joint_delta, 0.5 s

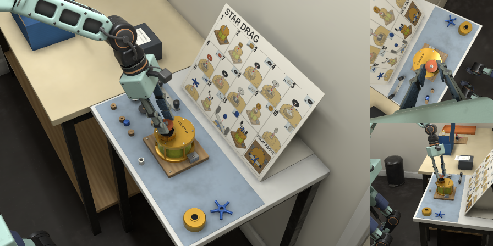R joints -49 34 -51 108 13 38 49, 549 2 924, 23 -28 -93, -79 -62 0, 35. Torso joints 310. Base. Camera 116 -679 1857, 38 52 -76, 81 -58 1

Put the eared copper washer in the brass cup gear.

R507509509504507487498496 B500500500
